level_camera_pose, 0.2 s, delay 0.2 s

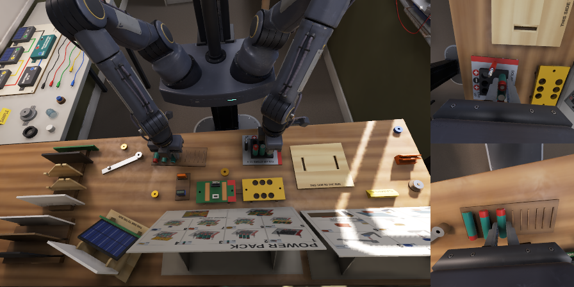R -247 787 400, 0 100 0, 100 0 -8, 17. L 105 746 393, -1 100 0, -4 0 -100, 17. Base. Camera 1659, -10 87 49, 99 11 0
R438697350500600500600500492017 L526687348499600500496500400017 B500500500

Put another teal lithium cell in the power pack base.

R438696350500600500600500492000 L526686348499600500496500400032
